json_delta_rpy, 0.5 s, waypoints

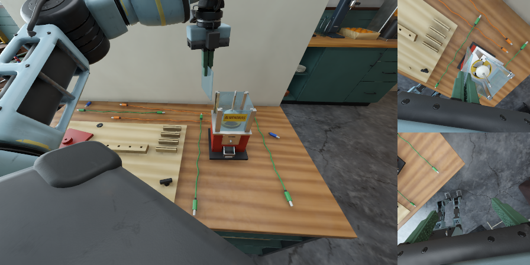R 378 -281 405, -1 1 -100, 0 -100 -1, 110. L 568 271 326, 0 0 -100, 76 -65 0, 2. Base. Head 32 45. Camera 155 43 520, 60 37 -71, 53 -85 0

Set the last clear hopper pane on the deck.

{"right": {"position": {"x": 0.1, "y": 0.0, "z": -0.1}}, "left": {"position": {"x": 9.7, "y": -42.6, "z": -3.5}, "rotation": {"roll": 0.1, "pitch": 0.1, "yaw": -17.7}, "grip": 0.00}, "base": {"forward": 0.1, "left": -0.1, "turn_left": 0.0}}
